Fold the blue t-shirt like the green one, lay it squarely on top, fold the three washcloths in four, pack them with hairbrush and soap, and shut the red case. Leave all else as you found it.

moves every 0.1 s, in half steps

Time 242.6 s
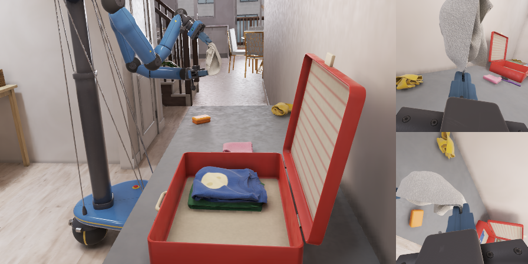C519 R516542747565564460555423467003e437561731 L512584759560486421420500439002e399574802

L498500504498500501540
L497502510500500503540
L495502516501500502540
L491502519500500500540
L489502518500500500540
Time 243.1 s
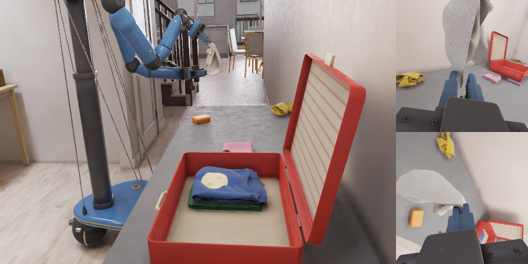C519 R516542747565564460555423467003e437561731 L511584763560486421420499439025e398574802

L487502519500500500538
L484502519
L482502516
L484502512
L489502508
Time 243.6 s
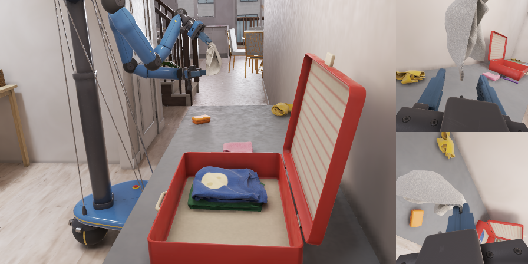C519 R516542747565564460555423467003e437561731 L506585767560486421420499439056e394575803

hold
L498500501
hold
hold
hold
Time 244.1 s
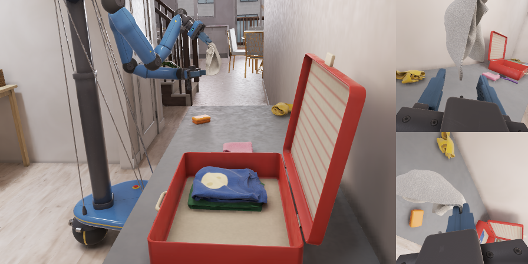C519 R516542747565564460555423467003e437561731 L506585767560486421420499439056e394575803

hold
hold
hold
hold
hold
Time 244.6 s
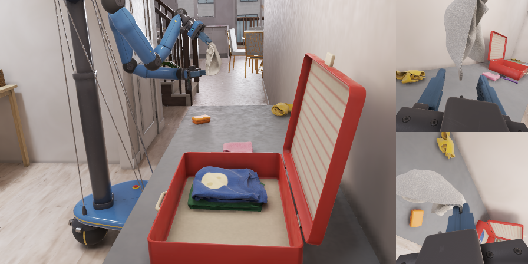C519 R516542747565564460555423467003e437561731 L506585767560486421420499439056e394575803

hold
hold
hold
hold
hold
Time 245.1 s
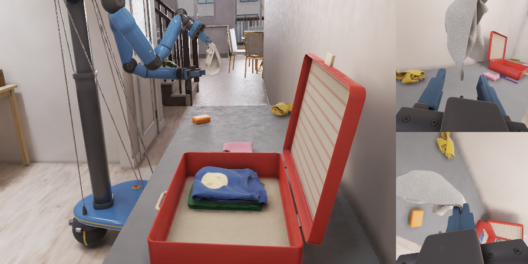C519 R516542747565564460555423467003e437561731 L506585767560486421420499439056e394575803

hold
hold
hold
hold
hold
hold
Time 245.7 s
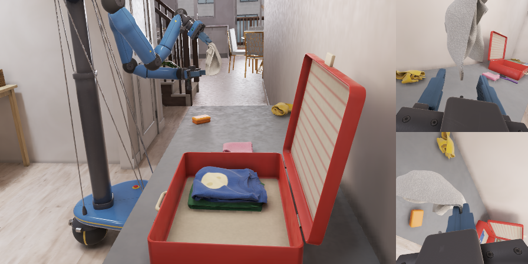C519 R516542747565564460555423467003e437561731 L506585767560486421420499439056e394575803

hold
hold
hold
hold
L504498495
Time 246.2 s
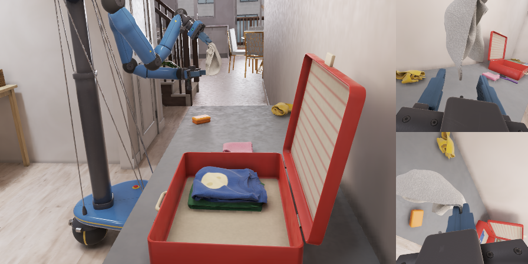C519 R516542747565564460555423467003e437561731 L506585767560486421420499439056e394575803

L507498490
L512498486
L515498484
L516496481
L515496479
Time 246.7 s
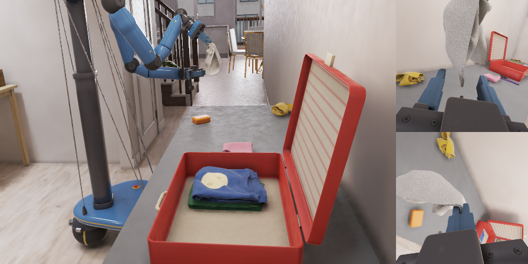C519 R516542747565564460555423467003e437561731 L510585763560486421420499440056e397574803

L516498481
L516498481502500499500
L514496485
L509498488
hold
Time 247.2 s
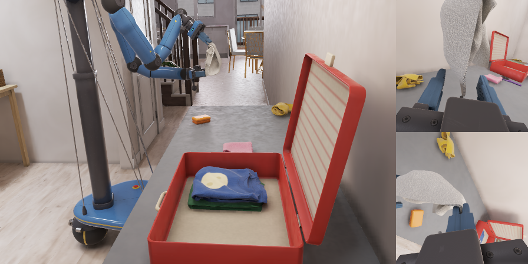C519 R516542747565564460555423467003e437561731 L513584758560486421420500440056e400574802

hold
hold
hold
hold
hold
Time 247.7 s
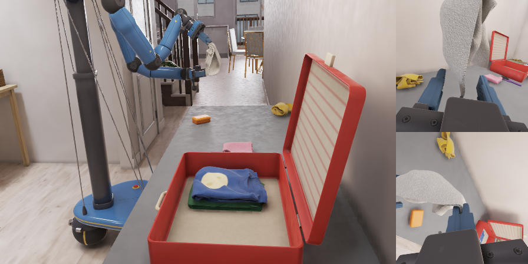C519 R516542747565564460555423467003e437561731 L513584759560486421420500439056e400574802

hold
hold
hold
hold
L500498500499500498460
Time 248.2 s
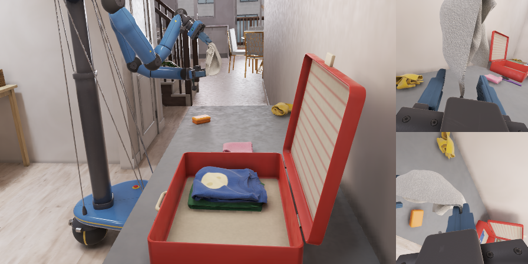C519 R516542747565564460555423467003e437561731 L513584759560486421420500439056e400574802

L500498500499500498460
L500500500500500500460
hold
L500498500500500500460
L500498500500500500466
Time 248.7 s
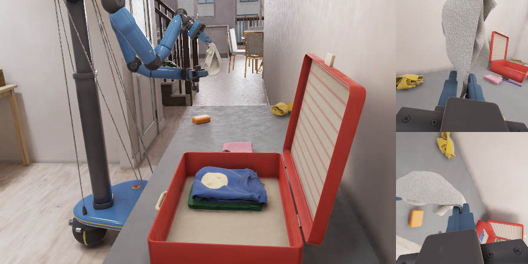C519 R516542747565564460555423467003e437561731 L513584759560486421420500439016e401574802

hold
hold
hold
hold
hold
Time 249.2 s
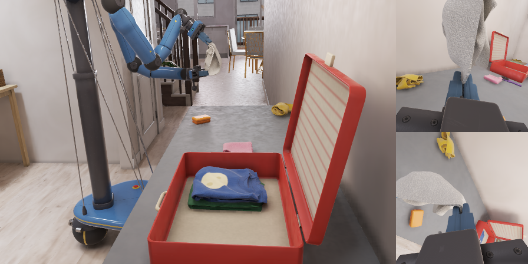C519 R516542747565564460555423467003e437561731 L514584759560486421420500439006e401574802

hold
hold
hold
hold
hold
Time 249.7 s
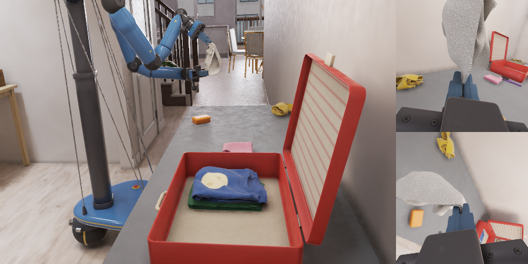C519 R516542747565564460555423467003e437561731 L514584759560486421420500439006e401574802

hold
hold
hold
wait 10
R499500496502498499500 L498498504506500501500
R501500492502496499500 L497496510513498501500
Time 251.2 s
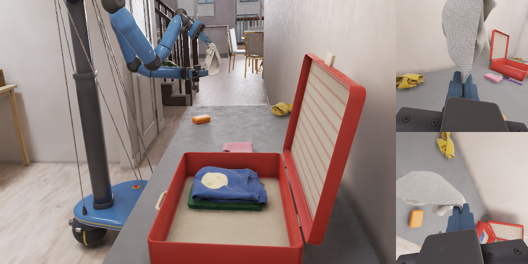C519 R516542747566564461555423467003e437561731 L513584759560489421421502439006e400574802

R503502488500492500500 L497494517520494500500
R503500483500488500500 L497492520526494501500
R503500483500486500500 L497490522528494501500
R503502483500488500500 L499490523530492500500
R504502482500488500500 L498490521530492500500
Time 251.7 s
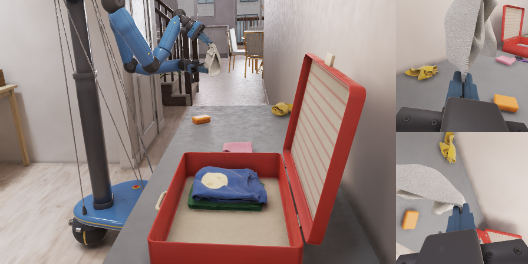C519 R517543742570564468558423473003e436564726 L513582765565509425425518437006e395575802

R505502484500488500500 L497488520528492501500
R504502485500488500500 L499486518528494501500
R504502485500486500500 L500486517528494501500
R504502485500486500500 L499486516528492501500
R504504485500486500500 L498486514530494500500
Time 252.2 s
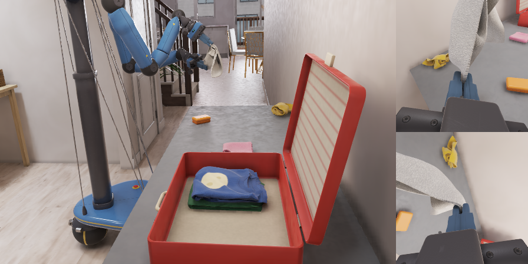C519 R518544738573564478561423481003e434566720 L512578770570530435428534439006e393575802

R504504485500486500500 L499484513530494500500
R504502485500488500500 L500482510528492501500
R505502486500488500500 L500482510528492501500
R505502486500486500500 L500482507528494501500
R503504488500486500500 L501482504528494501500
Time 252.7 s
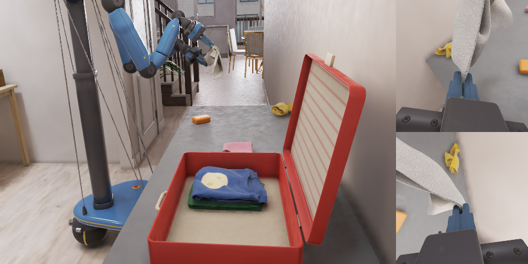C519 R519545734576564487563423489003e432568715 L512573773573547450432549446006e395575801

R502504486500488500500 L501480504528494501500
R505504486500488500500 L501478504530494500500
R505504486500488500500 L501478504530494500500
R505504486500488500500 L501476504528492501500
R503504488499486498500 L501474504528492501500
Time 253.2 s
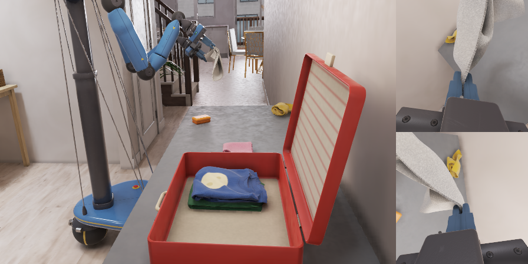C519 R521546731577564497564423496003e431570710 L513567774575559470434562457006e400574799

R503506488499486498500 L501472504528494501500
R503506488500488500500 L500470503527494500500
R504504489500488500500 L500470503528492501500
R504504489500488500500 L501470502528492501500
R504506489500488500500 L503468500528494501500
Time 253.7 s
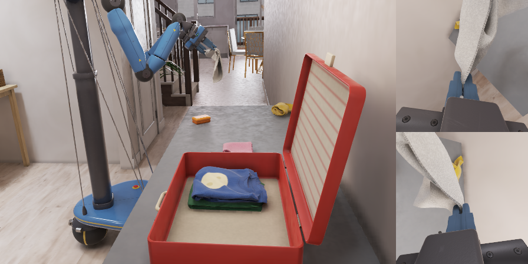C519 R522548728577564506564423504003e429571706 L513559775576565492436571471006e407572795

R504508489500486500500 L502468499530494500500
R506506488500486500500 L502468499530494500500
R504506489500488500500 L502468499528492501500
R504506492500490500500 L502472499523494501500
R504504495499494498500 L500480497516496501500
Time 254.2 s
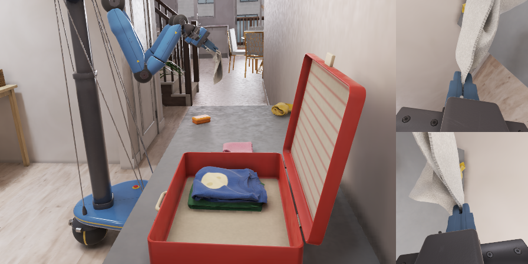C519 R523550725576564514563423511003e428572703 L514551775575564513437576486006e415568788

R500500497497496500500 L502488499
L500496500503500500500
R498500501500500500500
hold
hold
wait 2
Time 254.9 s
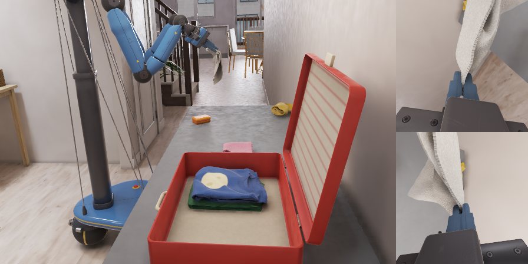C519 R523550725575564515563423512003e428572702 L514550774575564515437577488006e416567787

hold
R500498500
hold
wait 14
R500506503505498504500 L498498501
R500514507510494507500 L498496501
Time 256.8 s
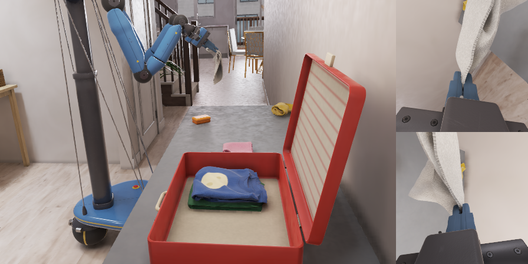C519 R523550725575565516564424511003e428572702 L514550775575564515437577488006e416567787

R501520512517492510500 L500492500500500497500
R499526513522490513500 L500490500
R499528516523490515500 L500490500
R499528518523490515500 L500490500
R499526518523490515500 L498490501500500497500
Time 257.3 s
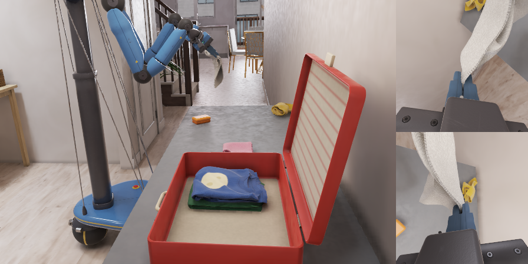C519 R524558729564568536572431502003e428572699 L514547775576563515438577488006e417567787

R499526518523490515500 L498490501
R499524518523490515500 L498490501
R497524520523490515500 L500490500500498497500
R497522520525490514500 L500492500
R499522518525490514500 L500492500
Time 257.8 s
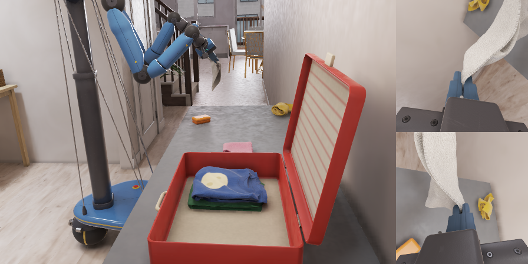C519 R523565734550565557581442495003e428572697 L514545775577562516440579488006e417567786

R497522520523490515500 L498490501500500497500
R497522520523490515500 L498490501
R497520520523490515500 L500492500
R497518520523490515500 L500492500499500498500
R497518522523490515500 L500492500
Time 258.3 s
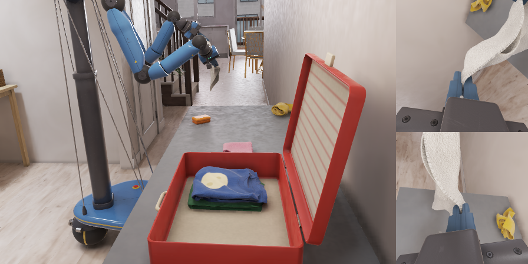C519 R523571740535556575589456491003e430572696 L514542775578560516441580488006e418566786

R497518522523490515500 L500490500502500499500
R495518521525490514500 L498490501
R495518521525490514500 L498492501500500497500
R495516524522490513500 L500492500
R493516525522490513500 L500492500
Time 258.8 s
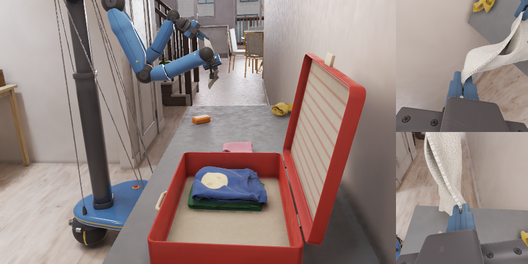C519 R522576746520540589595470492003e432571695 L513540775579559516442581488006e419566786

R493514525523490515500 L500490500
R492514523523490515500 L500492500
R491514524523490515500 L500492500500500497500
R492514526523490515500 L499492498
R492514526523490515500 L497492500
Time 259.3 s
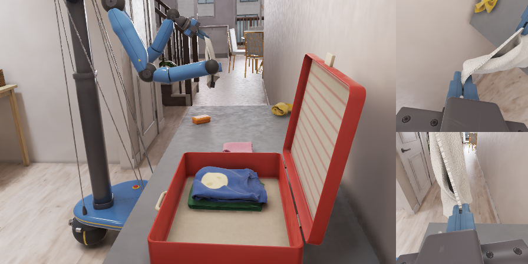C519 R520580753507520598599486496003e436569696 L514538775580558516443581488006e420566785

R489514526523490515500 L498490501
R489514526523490515500 L501490502499500498500
R493512525521490515500 L500490500
R494512519517492513500
R495510514513494508500 L498492501
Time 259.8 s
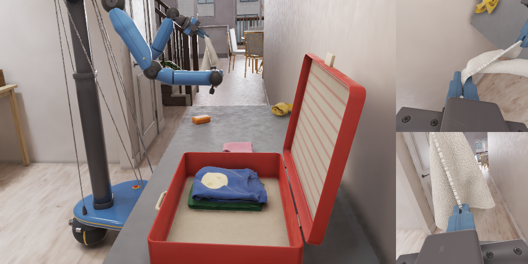C519 R517583760496499600600499504002e442567698 L514537775580558516443582488006e420565785

L498492501500500497500
R497504500
hold
hold
hold
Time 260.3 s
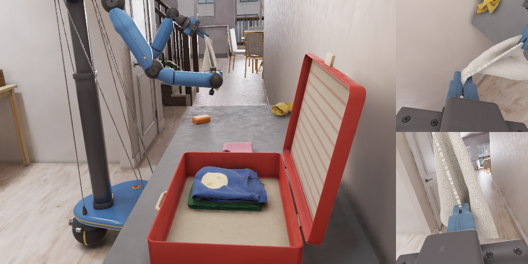C519 R517583761495495600600500505002e443566698 L514536775581557516444582489006e420565785

R500500500500500500500
hold
hold
hold
hold
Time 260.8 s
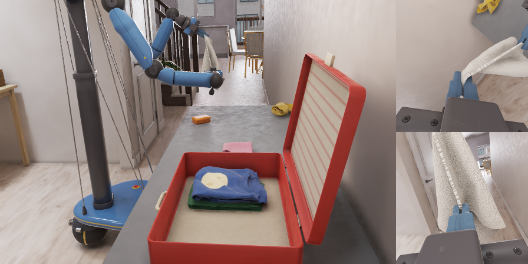C519 R517582761495495600600499505002e443566698 L514536775581557516444582489006e420565785

R499504498498500501540
R499504498498500501540
R499504498497500500540
R500502500497500500540
R500504497498500501540
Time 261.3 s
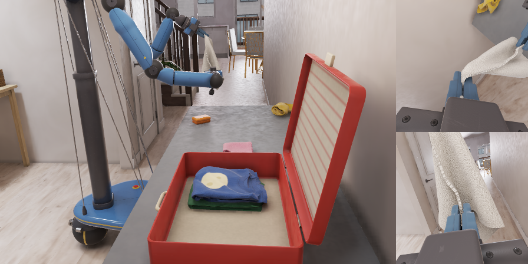C519 R517583762494495600600500505014e443566698 L514536775581557516445582488006e420565785

R500500497500500500540
R500498500499500498531
hold
hold
hold
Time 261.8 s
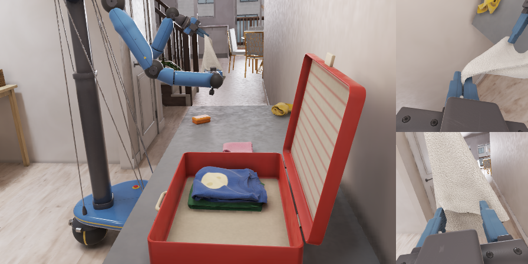C519 R517583761494496600600499506059e443566698 L514536775581557516444582488006e420565785

hold
hold
hold
hold
hold
